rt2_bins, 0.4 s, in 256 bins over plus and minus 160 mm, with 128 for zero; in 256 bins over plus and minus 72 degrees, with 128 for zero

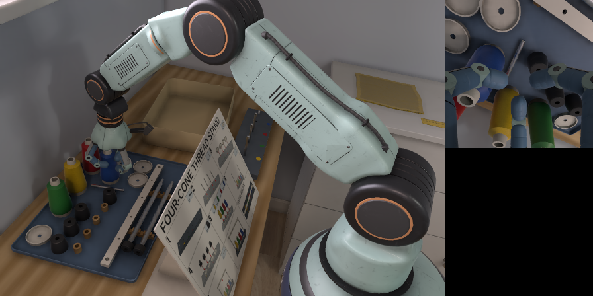R 578 -182 101, 5 -3 -100, -3 100 -3, 27, tips 0 -21 133, 19 11 133, -18 10 133. Base. Camera 185 462 751, 13 -78 -61, -96 -24 10

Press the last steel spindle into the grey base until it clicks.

0 128 128 86 128 128 128 208 128 128 128 128 128 128 128 128 128 128 128 128
